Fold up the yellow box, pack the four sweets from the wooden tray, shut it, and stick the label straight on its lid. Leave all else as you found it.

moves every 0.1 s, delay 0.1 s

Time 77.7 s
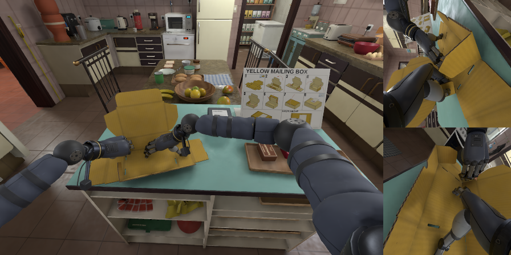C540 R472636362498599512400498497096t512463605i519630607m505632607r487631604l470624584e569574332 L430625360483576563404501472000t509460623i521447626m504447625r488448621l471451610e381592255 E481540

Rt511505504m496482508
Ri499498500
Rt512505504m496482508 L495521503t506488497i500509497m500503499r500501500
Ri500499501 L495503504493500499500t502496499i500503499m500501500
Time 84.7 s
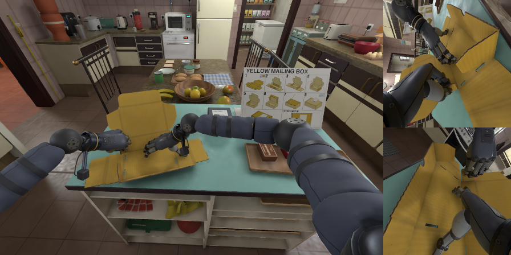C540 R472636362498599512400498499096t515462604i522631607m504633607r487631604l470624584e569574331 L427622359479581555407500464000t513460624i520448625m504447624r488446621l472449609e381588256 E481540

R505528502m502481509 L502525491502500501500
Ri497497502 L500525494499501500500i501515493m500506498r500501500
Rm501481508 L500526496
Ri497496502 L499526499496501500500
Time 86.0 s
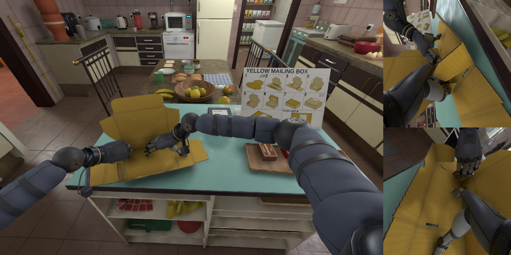C540 R473634361499599511400499500096t517468608i519627608m505623612r487631604l470624584e570572331 L430627355479576562406501467000t512459623i518447625m504447623r488446620l471450609e379591250 E481540

R507460498499504499500t498497499i502502499m500501500
R511456496498508500500t496495497i502502499m499514494
R516466498497516503500t496495497m499516493
R519479500496525506500i500501500m499511494
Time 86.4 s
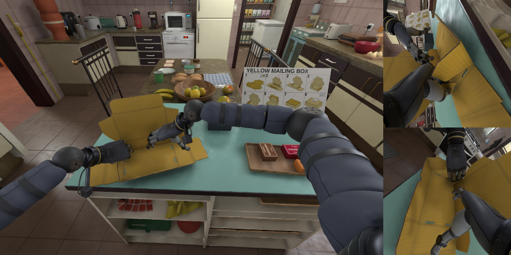C540 R478617359500600510400500509096t517466608i521629607m505622612r487631604l469624584e579563330 L429627355479576561406501467000t512459623i518447625m504447623r488446620l471449609e380591250 E481540

R520490501495528507500i500501500m499505497
R519495502495529506500
R518497502495529506500
R517497502495529507500
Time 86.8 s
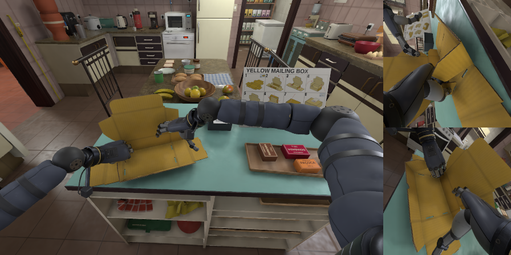C540 R487611358493600505414492550096t515464606i521630607m504630608r487631604l469624584e590562325 L429627355479576561406501467000t512459623i518447625m504447623r488446620l471449609e379591250 E481540

R518498502495529507500e518500490
R518498502495529507500
R518497502495529507500
R517498502495526506500
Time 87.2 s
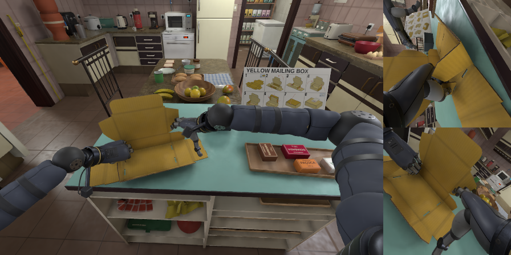C540 R495609358484599503445488583096t515464606i521630607m504630608r487631604l469624584e597563321 L429627355479576561406501467000t512459623i518447625m504447623r488446620l471449609e379591250 E481540

R510499502497516503500
hold
R498502502499501500500
R497502502499500500500
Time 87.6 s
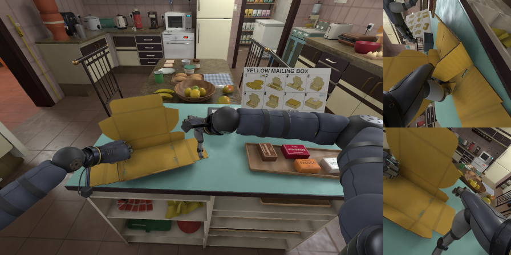C540 R500608358480598504463489592096t515464606i521630607m504630608r487631604l469624584e598564320 L429627355479576561406501467000t512459623i518447625m504447623r488446620l471449609e379591250 E481540

R498502503
hold
Rt500502502i499497503m500493503r500498501
Rt501508508i497490509m500466507r499482508l500495506
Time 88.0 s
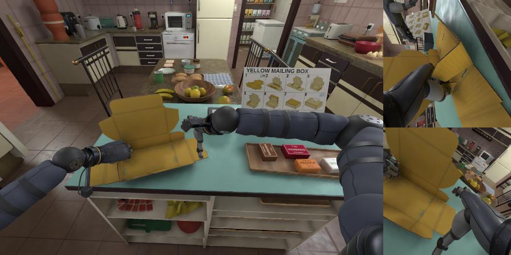C540 R499608358480598503463489592096t515464606i521630607m504630608r487631604l469624584e598563320 L429627355479576561406501467000t512459623i518447625m504447623r488446620l471449609e379591250 E481540

Rt501515513i495481514m501429492r500435504l504459521
Rt498521514i495480513m502426467r502418477l508424506
Rt500516509i497484508m502450460r503434454l509424471
Rt500510504l505456457
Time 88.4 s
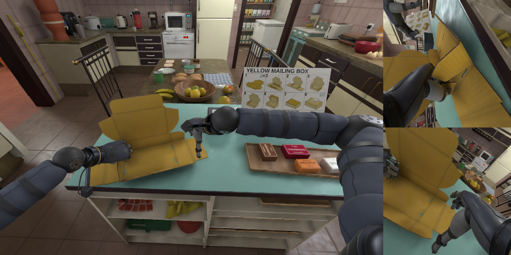C540 R499608358480598503463489592086t515481620i516611622m505553592r488555598l475565602e598563320 L429627355479576561406501467000t512459623i518447625m504447623r488446620l471449609e379591250 E481540

Rl502489470
Rl501499492
Rr500500498l501500498
Rl501500498
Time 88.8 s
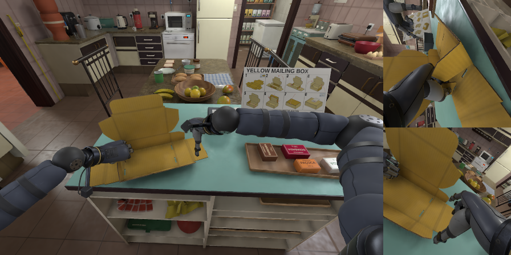C540 R499608358480598504463489592071t516488623i515605623m506543575r490541566l479539562e598563320 L429627355479576561406501467000t512459623i518447625m504447623r488446620l471449609e379591250 E481540

hold
Rl500500498
Rl500500498
R498503505499500500500t500513502i500486502
R497505511497501502500t500517500i500481496
R496507515496501504500t500516497i500483495
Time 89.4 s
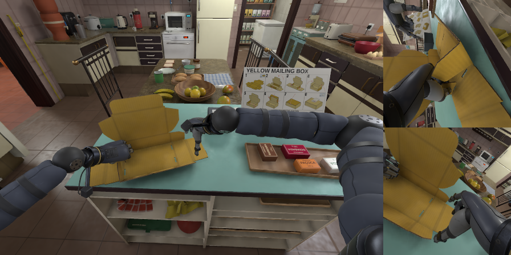C540 R499608359478598502464490593055t516498624i515592625m506543575r490541566l479539560e598564320 L429627355479576561406501467000t512459623i518447625m504447623r488446620l471449609e379591250 E481540

R495508516495501504500t500512491i500491491
R495507517495502504500t499505493i499496492
R496506517496502504500t499503495i500497494
R496507516496501504500t499503498i500499500
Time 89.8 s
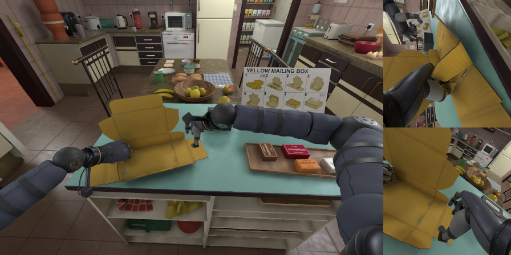C540 R497611365472596496467494594038t515509616i515582614m506543575r490541566l479539560e596565321 L429627355479576561406501467000t512459623i518447625m504447623r488446620l471449609e380591250 E481540

R496507517496501504500t500510497i501493500m500500498r500500498l500500498
R495507518496502504500t500502498i500499499m500500499r501500500l500500499
R494508520496502504500t501505499i501494497m500500498r500500499l500500499
R491509523496501503500t501509499i501491497m500500497r500500497l501500497e488501507
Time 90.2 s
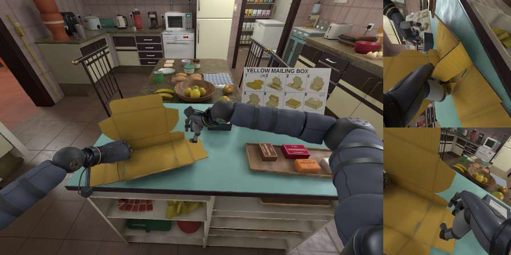C540 R495613372466594491469498595031t515514614i516578613m506544573r490540565l478539559e594567322 L429627355479576561406501467000t512459623i518447625m504447623r488446620l471449609e379591250 E481540

R489509526t500497498i500503500m500500501r500500501l501500501e484501509
R487513524499500501500i499507501e482505509
R487521516r500500502l500500502e484508507
R489523503502500500500
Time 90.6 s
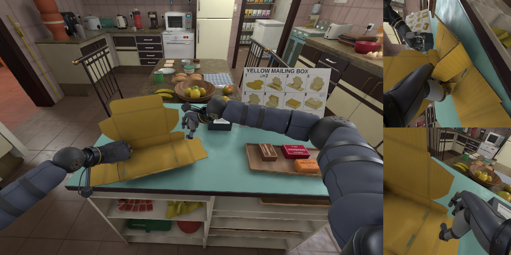C540 R491619381464593488469500595034t515513612i515581613m506543574r490540566l479539559e587569325 L429628355479576561406501467000t512459623i518447625m504447623r488447620l471449609e380591250 E481540

R494518486505500501500
R496513473507501502500
R494508468509501502500
R487506469511500502500
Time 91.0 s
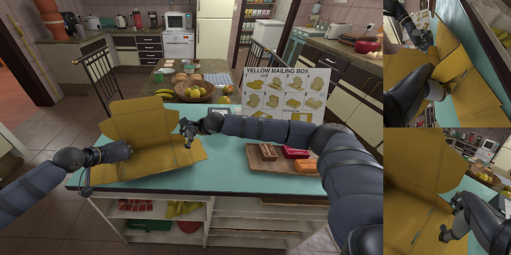C540 R489624371462592498470489595036t515512612i515583613m506543574r490540566l479539559e590574322 L429628355479576561406501466000t512459623i518447625m504447623r488447620l471448609e379591250 E481540

R478506474513500500500
R470506482513501498500
R465506491513502497500i501499500e468518509
R463505501514502496500
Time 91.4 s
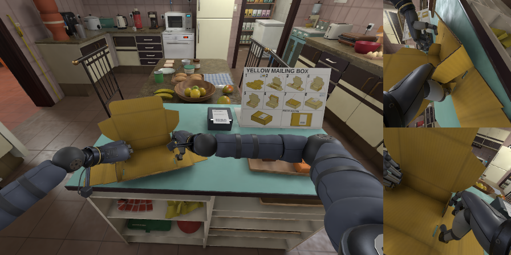C540 R478626363463591518472471591036t515512612i515582612m506543574r490540566l479539559e583583323 L428628355479577561406501466000t513458623i517445626m504447623r488447620l472449609e379591250 E481540

R462505509514501496500i501499500
R471505514511501497500
R486504509505501498500i500501500
hold
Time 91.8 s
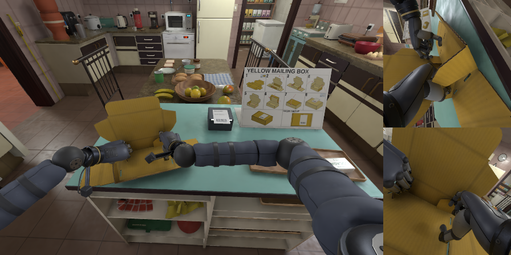C540 R467627366467589533472458586035t515512612i515581612m506544574r490540566l479539559e571588325 L429628356479577560406501466000t513457622i517444626m504447624r488447620l472449609e380591250 E481540

R500502503
hold
R500494499498499497500
R500477489493498491500
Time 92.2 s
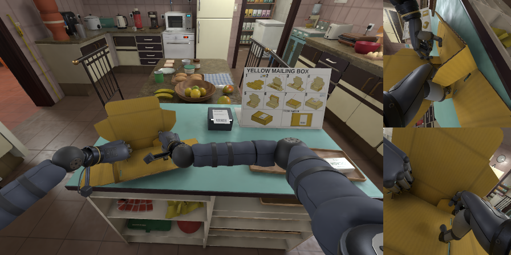C540 R467625366469589532471459586036t515512612i515581612m506544574r490540566l479539559e571587326 L429628355479577560406501466000t513457622i517444626m504447624r488447620l472449609e380591250 E481540

R505466479491497485500e494465514
R514470472492496481500i500501500e497464512
R524481470495497480500e503472507
R533494470498497481500
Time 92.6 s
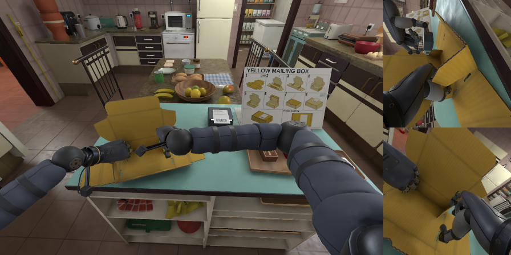C540 R475613353492597522459476588036t515512612i515582613m506544574r490540566l479539559e570573330 L429628355479577560406501466000t513457622i517444626m504447624r488447620l472449609e380591250 E481540

R537508475499498485500
R536523485
R528533495
R515537503500499499500e515513491
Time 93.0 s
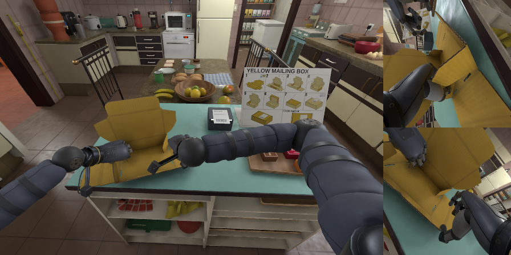C540 R490621346504598522455482587036t515512612i515582612m506544574r490540566l479539559e580575327 L429628355479577560406501466000t513457622i517444626m504447624r488447620l472449609e380591250 E481540

R503528511500496499500e507505496
R495509519499490499500
R488492522500483500500
R480484518500476501500
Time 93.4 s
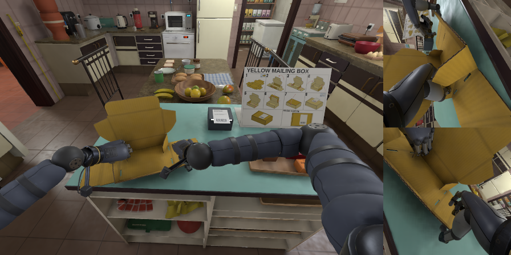C540 R489626352501597522442483579037t515511612i515582612m506544574r490540566l479539559e583574326 L429628355479577560406501466000t513457622i517444626m504447624r488447620l472449609e380591250 E481540

R472483512500472500500t500501500
R465486503500471500500
R462492494500470500500e486485508
R463500486500469500500t500502499e482484509
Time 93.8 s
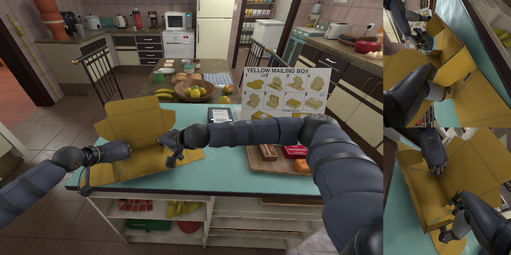C540 R474620353492597521413483547037t515511612i515582612m506544574r490540566l479539559e579567329 L429628355479577560406501466000t513457622i517444626m504447624r488447620l472449609e380591250 E481540

R468507480499469501500e483490507
R475514473499470500500e486495505
R484514476500477500500e488494504
R493508488500489501500e494496502
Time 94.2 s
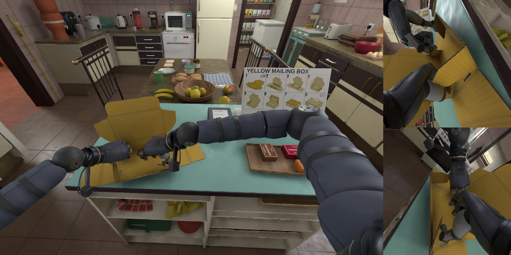C540 R463624342484598516402483506035t515513611i515582612m506544574r490540566l479539559e572563331 L429628355479577560406501466000t513457622i517444626m504447624r488447620l472449609e380591250 E481540

hold
R500502501
Rt501499500
hold
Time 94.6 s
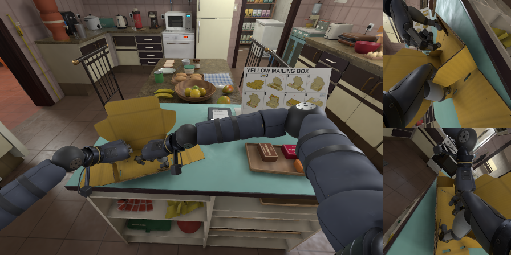C540 R463624341483597515402482504035t515513611i515582612m506544574r490540566l479539559e572563331 L429628355479577560406501466000t513457622i517444626m504447624r488447620l472449609e380591250 E481540

hold
hold
R500503503
hold
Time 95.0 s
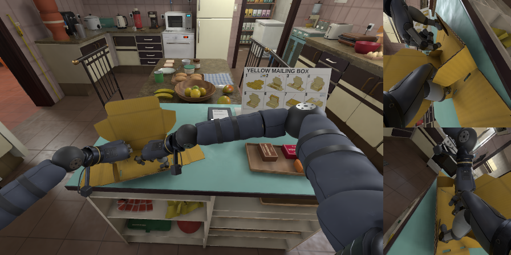C540 R463625341483597515402482504035t515512611i515582612m506544574r490540566l479539559e572563331 L429628355479577560406501466000t513457622i517444626m504447624r488447620l472449609e380591250 E481540

R499502502
R499501502500499499500t501499501
hold
Rt500499501
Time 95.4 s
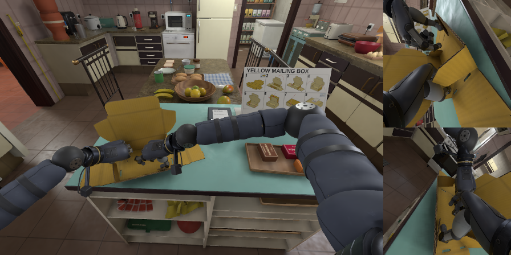C540 R463625341483597515402483504036t516512612i515582612m506544574r490540566l479539559e572562332 L429628355479577560406501466000t513457622i517444626m504447624r488447620l472449609e380591250 E481540

R499502501
R499501502499501500500
R498490513499507501500
R496478526500516501500
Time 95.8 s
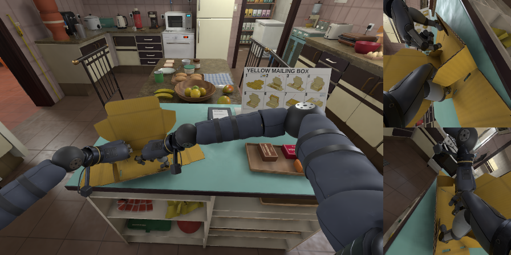C540 R462623343484597515402482508036t515511612i515582612m506544574r490540566l479539559e572562332 L429628355479577560406501466000t513457622i517444626m504447624r488447620l472449609e380591250 E481540

R496474520499522503500
R497477503498526506500t500501499
R498483491499528508500
R497487486500528509500
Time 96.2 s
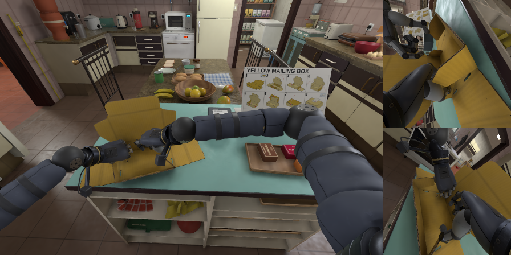C540 R461613346483596520413476544036t515512612i515582612m506544574r490540566l479539559e571566331 L429628355479577560406501466000t513457622i517444626m504447624r488447620l472449609e380591250 E481540

R494494482500528509500
R491501479501528509500
R489506477501528509500e460528499
R488508476501528509500e453528496
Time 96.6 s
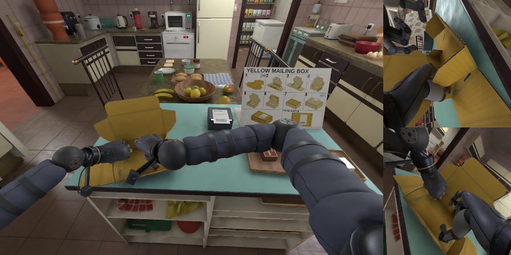C540 R458611337479593529444464575035t515512611i515582612m506544574r490540566l479539559e560578331 L429628355479577560406501466000t513457622i517444626m504447624r488447620l472449609e380591250 E481540

R487514478502526509500e452529492
R486520482502524509500e454530487
R486526488502520508500e461529484
R487528494502516506500e470525484
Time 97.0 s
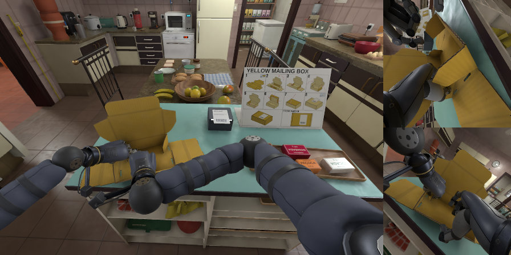C540 R453618329478589539480456588035t515512611i515582612m506544574r490540566l479539559e541591325 L429628355479577560406501466000t513457622i517444626m504447624r488447620l472449609e380591250 E481540

R492520498502510504500
R496508500
hold
hold
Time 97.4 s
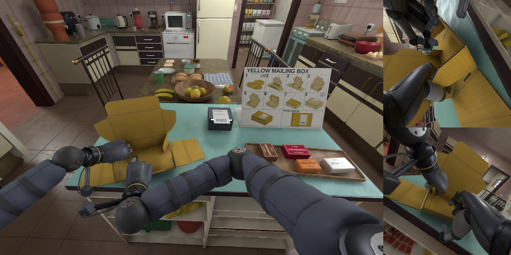C540 R451623328479588543489454588035t515512611i515582612m506544574r490540566l479539559e536595322 L429628355479577560406501466000t513457622i517444626m504447624r488447620l472449609e380591250 E481540

R497501510 L496516497497500500500
R494501518 L493517495497499500500
R494498520 L490517494496498500500
R494495518 L489518494496497500500
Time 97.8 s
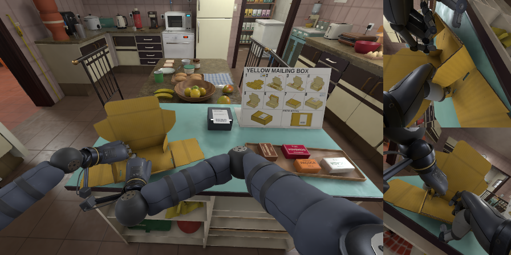C540 R449622334479588543489454588036t515512611i515582612m506544574r490540566l479539559e536594323 L427628354478577560407502464000t512456622i517444626m504446624r488447620l472449609e379591248 E481540

R493493518 L491518495
R493492518e499490505
R494493518500501500500 L498518496500500502500
R494495517t505504499 L500518495504500503500
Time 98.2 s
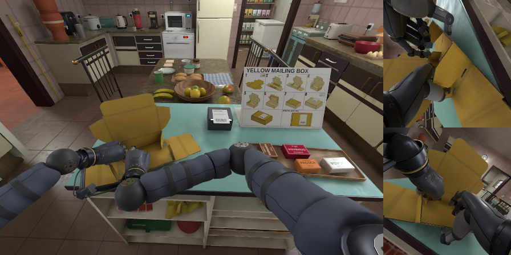C540 R448620340480588542488455588039t509508612i515582612m506544574r490540566l479539559e536591325 L424628354476575562407501463000t512456622i517443626m504446624r488447620l472449609e378591247 E481540

R494496512t508505499 L502519494506500504500
Rt511506499 L504519493506500504500
R494497504t513506499 L506519494503500503500
Rt515506498
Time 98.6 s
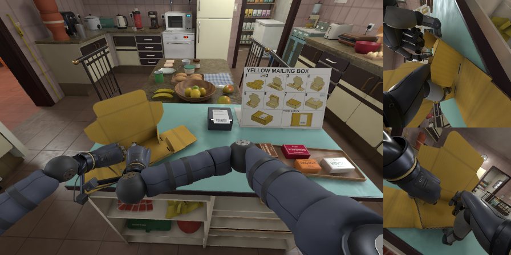C540 R448620342480588543488455588038t506510612i515582612m506544574r490540566l479539559e537590325 L423628354475569568407502464000t514457622i517443626m504447624r488447620l472449609e377592244 E481540

Rt517506498
Rt518506498
R494496502t518506498
R498491496t518506498
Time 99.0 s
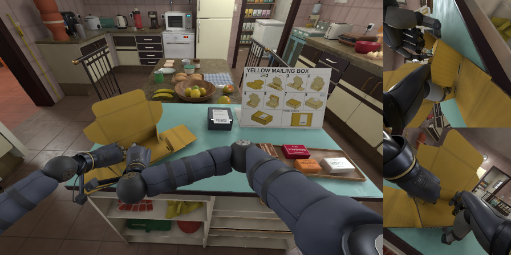C540 R448620342480588542488455588037t510511611i515582612m506544574r490540566l479539559e538590325 L423628354475569568407502464000t514457622i517443626m504448624r488447620l472449609e377591244 E481540

R503486491500500502500t518507498
R512481495497496500500 L507520496500498502500
R521480504495491497500e531483511
R528483517494487495500t509507497e545477511
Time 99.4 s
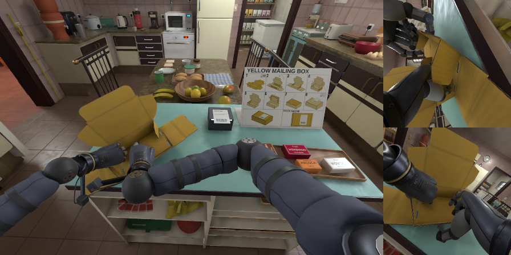C540 R454614340478590539480457588034t525514611i515582612m506543574r490540566l479539559e546587328 L425628353475568569407502464000t513456622i517443626m504447625r488447620l472449609e378593243 E481540

R532490528493486493500t498501499e555476508
R532498533493487493500t492496502
R531501535494488494500t491495502
R530501536495488494500t491496501
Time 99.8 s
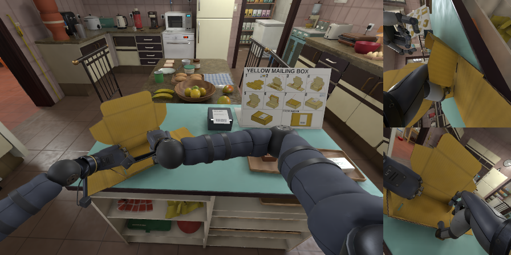C540 R468611352481595526459468585034t521514611i515582612m506544574r490540566l479539559e568578330 L425628353473567570407502463000t513456622i517444626m504446625r488447620l472449609e378594243 E481540

R531501537495488494500
R531502536495489494500t496499500e535481493
R529504535496489494500e527481494
R521509536496489494500
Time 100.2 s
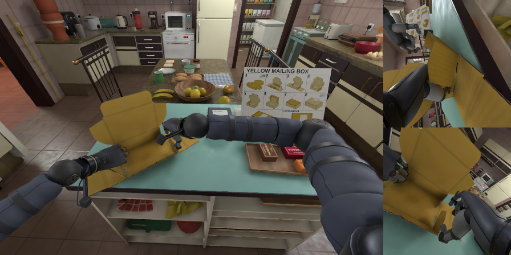C540 R482612367487598517442479578036t515512611i515582612m506544574r490540566l479539559e583570327 L425629353473567570407502463000t513456622i517444626m504446625r488447620l472449609e378594243 E481540

R511515536495490493500
R499521533496492493500
R490525529497493493500
R487528527497494493500
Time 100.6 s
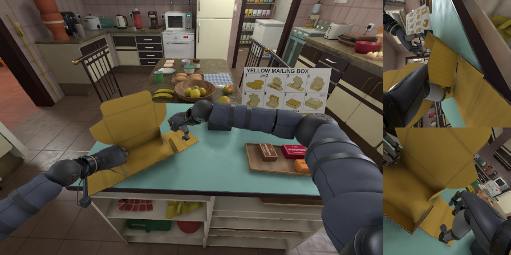C540 R483620381495599509430490571036t515512611i515582612m506544574r490540566l479539559e577569329 L425628353473567570407502463000t513456622i517444626m504446625r488447620l472449609e378594243 E481540

R488526525497495493500
R492516516498497496500
R497506506
hold
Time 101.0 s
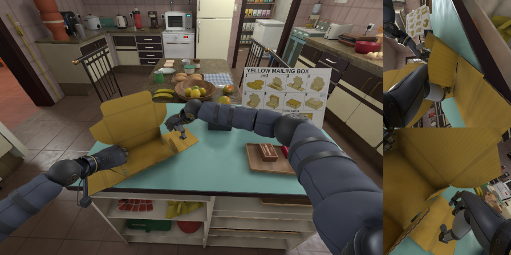C540 R480627387501600506426496567036t515512611i515582612m506544574r490540566l479539559e569571331 L425628353473567570407502463000t513456622i517443626m504446625r488447620l472449609e378594243 E481540

hold
R501508502 L499516500494500499500
R503514502 L499515500490500498500
R505517503 L499514501489499497500
